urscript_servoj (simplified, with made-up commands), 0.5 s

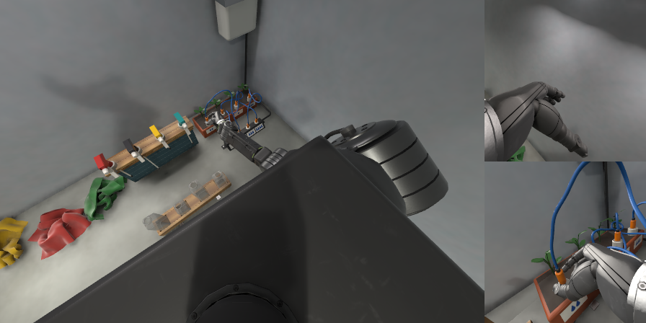R joints 19 6 -12 55 -40 -11 120, 645 -187 113, 65 52 -55, 64 -77 3, 14, tips 13 20 104, 13 58 105, 5 36 60, -9 34 52, -18 33 47. L joints 47 95 -6 143 61 -68 138, 434 282 710, 77 -56 -31, -60 -80 -3, 81, tips 13 10 103, 18 -89 104, 3 -89 105, -11 -90 102, -24 -88 86. Torso joints 915. Base. Head -34 66. Camera 102 -32 782, 34 -23 -91, -56 -83 0
right: servoj([0.3233, 0.1033, -0.2098, 0.9574, -0.6906, -0.1954, 2.0938])
right: rq_move(211)
right: set_thumb([0.013, 0.020, 0.104])
right: set_index([0.013, 0.058, 0.105])
right: set_middle([0.005, 0.036, 0.060])
right: set_ring([-0.009, 0.034, 0.052])
right: set_little([-0.018, 0.033, 0.047])
left: servoj([0.8216, 1.6501, -0.1026, 2.4963, 1.0645, -1.1823, 2.4173])
left: rq_move(0)
left: set_thumb([0.013, 0.010, 0.103])
left: set_index([0.018, -0.089, 0.104])
left: set_middle([0.003, -0.089, 0.105])
left: set_ring([-0.011, -0.090, 0.102])
left: set_little([-0.024, -0.088, 0.086])
set_torso([0.915])
set_base([0.000, 0.000, 0.0000])
set_head([-0.5935, 1.1476])

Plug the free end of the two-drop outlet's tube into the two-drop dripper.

right: servoj([0.3156, 0.1687, -0.3298, 1.0905, -0.5725, -0.3835, 2.0144])
right: rq_move(208)
right: set_index([0.012, 0.058, 0.105])
right: set_middle([0.005, 0.036, 0.062])
right: set_ring([-0.009, 0.034, 0.054])
right: set_little([-0.018, 0.033, 0.049])
left: servoj([0.8227, 1.6516, -0.1048, 2.4963, 1.0643, -1.1806, 2.4181])
